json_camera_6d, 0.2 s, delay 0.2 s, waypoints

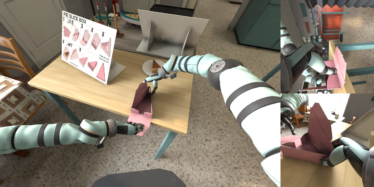R 42 -1 663, -18 93 31, -97 -21 9, 27, tips 13 19 104, 17 61 105, 3 56 106. L -17 138 552, 38 -8 92, -92 -10 37, 30, tips 13 -10 105, 13 -69 106, 5 -37 62. Base. Head -6 45. Camera 556, 1 -61 -79
{"right": {"position": [0.042, -0.001, 0.663], "rotation": [-0.146, 0.288, -0.946, -0.973, -0.214, 0.085], "gripper": 0.027, "thumb": [0.013, 0.019, 0.104], "index": [0.017, 0.061, 0.105], "middle": [0.003, 0.056, 0.106]}, "left": {"position": [-0.017, 0.138, 0.552], "rotation": [-0.066, 0.991, 0.115, -0.924, -0.104, 0.369], "gripper": 0.030, "thumb": [0.013, -0.010, 0.105], "index": [0.013, -0.069, 0.106], "middle": [0.005, -0.037, 0.062]}, "base": [0.000, 0.000, 0.000], "head": [-0.105, 0.784]}

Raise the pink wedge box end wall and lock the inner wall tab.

{"right": {"position": [0.042, 0.000, 0.661], "rotation": [-0.147, 0.286, -0.947, -0.973, -0.216, 0.085], "gripper": 0.013, "thumb": [0.014, 0.029, 0.102], "index": [0.017, 0.055, 0.104], "middle": [0.003, 0.050, 0.104]}, "left": {"position": [-0.017, 0.138, 0.552], "rotation": [-0.066, 0.991, 0.115, -0.924, -0.104, 0.369], "gripper": 0.030, "thumb": [0.013, -0.010, 0.105], "index": [0.013, -0.069, 0.106], "middle": [0.005, -0.036, 0.062]}, "base": [0.000, 0.001, -0.001], "head": [-0.104, 0.784]}
